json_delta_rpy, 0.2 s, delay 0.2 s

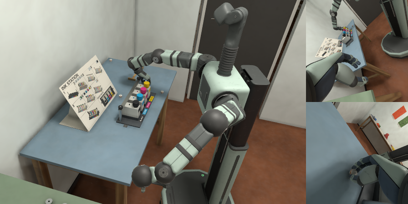R 376 -546 840, 0 0 -100, -97 25 0, 14, tips 13 27 104, 20 53 105, 5 54 105, -8 34 52. L 454 428 1011, 0 0 -100, 0 100 0, 39, tips 13 -14 105, 20 -65 105, 5 -65 105, -8 -34 56. Base. Camera 523 1042 1864, -11 -80 -59, -99 8 7

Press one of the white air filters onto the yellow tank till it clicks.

{"right": {"position": {"x": 0.0, "y": 1.4, "z": -0.4}, "grip": 0.00, "ring": {"ring_x": 0.0, "ring_y": 0.0, "ring_z": -1.0}}, "left": {"grip": 0.47}}
